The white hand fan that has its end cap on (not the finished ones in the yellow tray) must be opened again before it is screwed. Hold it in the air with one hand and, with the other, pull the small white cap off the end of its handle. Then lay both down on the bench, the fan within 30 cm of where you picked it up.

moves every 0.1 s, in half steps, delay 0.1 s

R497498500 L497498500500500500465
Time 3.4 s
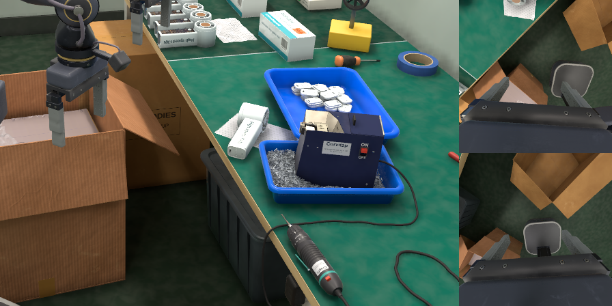C532 R449672534500600500457500410110e381577516 L470674643500600500457500410110e405572635

L514500492500494500500
L537502480500482500500
L562506470500470500500
L583510461500458500500
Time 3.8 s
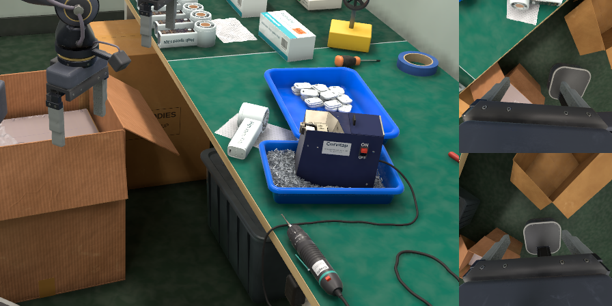C532 R449672534500600500457500410110e381577516 L478675640499600500468500405092e412574634

L593512457502454499500
L588514458500454497500
L582516463499452498500
L577518466499452498500
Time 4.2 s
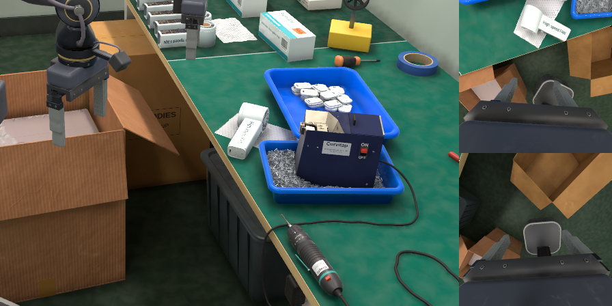C532 R449672534500600500457500410110e381577516 L498678631499600500504500400075e428582628

L571520468500452497500
L564520468502452499500
L559522472500452500500
L554524475499452498500
